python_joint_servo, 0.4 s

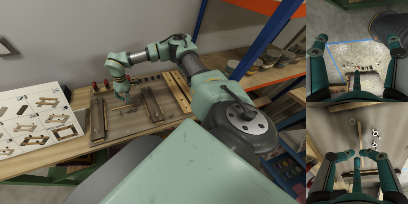R joints 87 41 -100 98 -122 94 91, 510 -222 77, 0 0 -100, -47 88 0, 14, tips 0 -15 145, 13 8 145, -13 7 145. L joints -10 121 12 122 -89 89 -82, 347 396 281, 0 0 -100, 0 -100 0, 142, tips 0 82 147, 71 -41 147, -71 -41 147. Torso joints 430. Base. Head -42 52. Camera 80 -49 598, 45 -42 -79, -68 -74 0
right.servo_j([1.511, 0.722, -1.739, 1.707, -2.136, 1.637, 1.583])
right.gripper.move(0.014)
right.move_thumb(0.000, -0.015, 0.145)
right.move_index(0.013, 0.008, 0.145)
right.move_middle(-0.013, 0.007, 0.145)
left.servo_j([-0.174, 2.115, 0.206, 2.127, -1.556, 1.545, -1.428])
left.gripper.move(0.142)
left.move_thumb(0.000, 0.082, 0.147)
left.move_index(0.071, -0.041, 0.147)
left.move_middle(-0.071, -0.041, 0.147)
torso.move(0.430)
base.move(0.000, 0.000, 0.000)
head.move(-0.741, 0.908)

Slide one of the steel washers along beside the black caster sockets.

right.servo_j([1.500, 0.803, -1.738, 1.355, -2.054, 1.603, 1.306])
right.gripper.move(0.016)
right.move_thumb(0.000, -0.016, 0.146)
right.move_index(0.014, 0.008, 0.147)
right.move_middle(-0.015, 0.009, 0.147)
